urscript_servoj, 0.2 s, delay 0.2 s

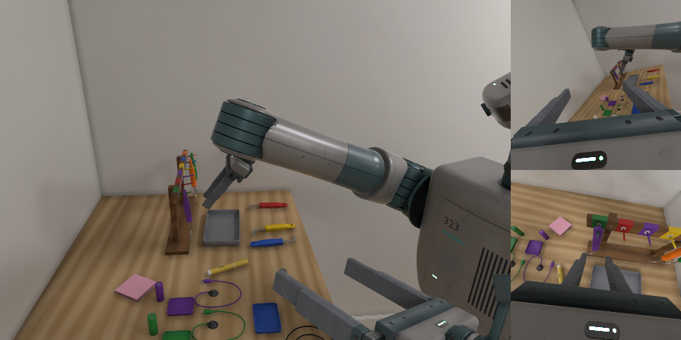R joints 114 2 95 131 111 85 -116, 434 -612 968, 57 -22 -79, -36 -93 0, 46. L joints 54 34 -21 133 -90 57 -12, 490 23 1172, 21 -97 -7, -94 -19 -28, 128. Torso joints 593. Base. Camera 744 345 1495, -40 -83 -40, -90 43 1
servoj([1.9962, 0.0369, 1.6595, 2.2874, 1.9308, 1.4801, -2.0323]) # right
rq_move(163) # right
servoj([0.9453, 0.5966, -0.3680, 2.3287, -1.5762, 0.9962, -0.2030]) # left
rq_move(0) # left
set_torso([0.593])
set_base([0.000, 0.000, 0.0000])

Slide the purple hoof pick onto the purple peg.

servoj([1.9740, 0.0274, 1.6856, 2.2547, 1.9612, 1.4614, -1.9967]) # right
set_base([0.000, 0.000, 0.0003])
